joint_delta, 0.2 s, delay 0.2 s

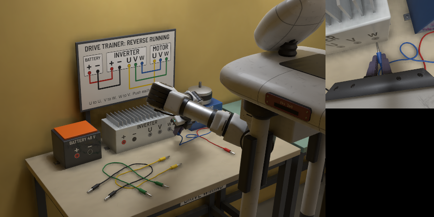R joints -36 106 110 106 112 57 -80, 823 -114 61, 49 -1 -87, -1 -100 0, 12. Torso joints 687. Base. Camera -596 982 942, 75 -53 -39, -58 -82 1

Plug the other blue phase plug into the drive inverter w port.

R505494501478494495517488
